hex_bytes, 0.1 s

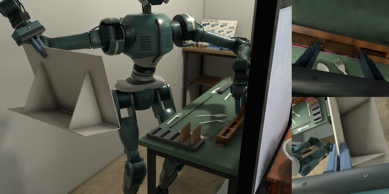R -386 231 1116, 57 81 -12, -54 26 -80, 3. L 445 543 1303, 8 100 -5, -55 1 -84, 79. Base. Camera 623, 0 34 94, 100 1 0

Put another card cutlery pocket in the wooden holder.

800800800800800800FFF8008027F380080080035F800800800
